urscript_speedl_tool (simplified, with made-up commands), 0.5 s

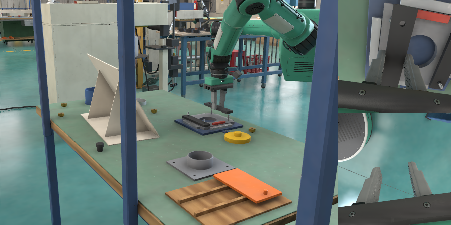R 246 340 1946, -1 100 0, -93 -1 36, 42. L 202 409 1509, 1 100 1, -85 1 -52, 29. Base. Camera 1262, 0 28 96, 100 -1 0

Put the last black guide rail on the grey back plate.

right: speedl(in_tool([0.005, 0.003, 0.001, 0.00, 0.00, 0.00]), a=5)
right: rq_move(158)
left: speedl(in_tool([0.001, 0.005, 0.003, 0.00, 0.00, 0.00]), a=5)
left: rq_move(255)
set_base([-0.016, -0.035, 0.000])
